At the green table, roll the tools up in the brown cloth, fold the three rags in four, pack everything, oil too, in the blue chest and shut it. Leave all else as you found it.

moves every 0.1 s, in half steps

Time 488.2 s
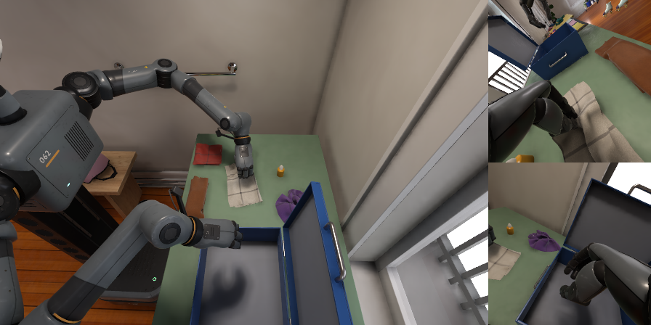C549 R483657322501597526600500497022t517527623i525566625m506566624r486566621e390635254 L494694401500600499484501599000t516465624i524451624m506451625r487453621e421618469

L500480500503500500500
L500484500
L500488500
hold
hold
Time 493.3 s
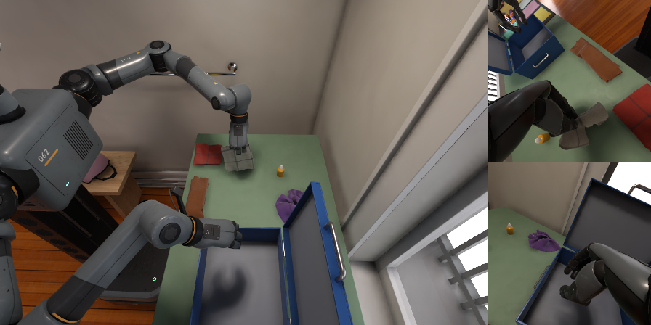C549 R483657322501597526600500497022t517527623i525566625m506566624r486566621e389635254 L489670416501593537503463593000t515465624i524451624m506451625r487453621e421602471

L500502503
hold
hold
hold
L499500496502500499500
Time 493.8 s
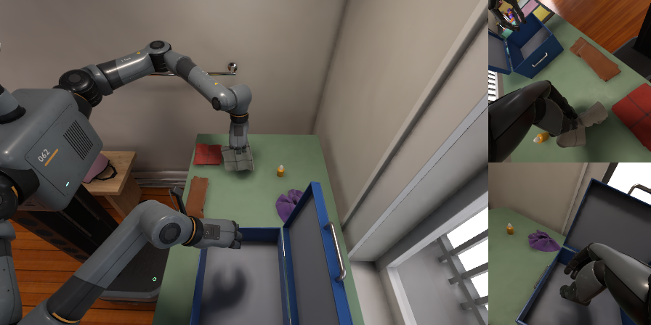C549 R483657322501597526600500497022t517527623i525566625m506566624r486566621e389635254 L489671417501593538503462593000t515465624i524451624m506451625r487453621e421602471

L498502491
L498506486504500499500
L499508483506500501500
L498512476506500501500
L499516470507500499500
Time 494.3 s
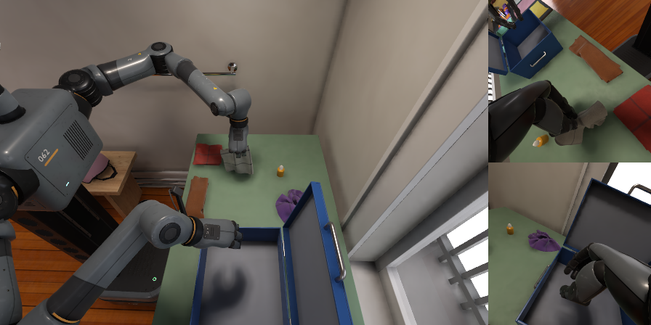C549 R483657322501597526600500497022t517527623i525566625m506566624r486566621e389635254 L489672413501591541503459591000t515465624i524451624m506451625r487453621e423603468

L497520466509500498500
L498520463507500499500e518500472
Re500500500 L496520461506500501500e518502472
L498520463504500499500
L498524463504500499500
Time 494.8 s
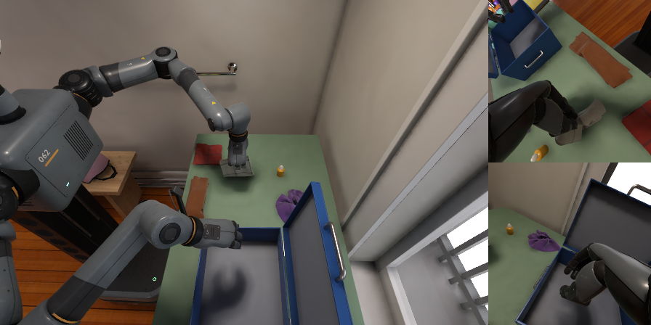C549 R483657322501597526600500497022t517527623i525566625m506566624r486566621e389634254 L489677403502588547503453588000t515465624i524451624m506451625r487453621e427604461

L495526465504500499500
L497524466504500499500
L497524466
L497524466503500500500
L497524466
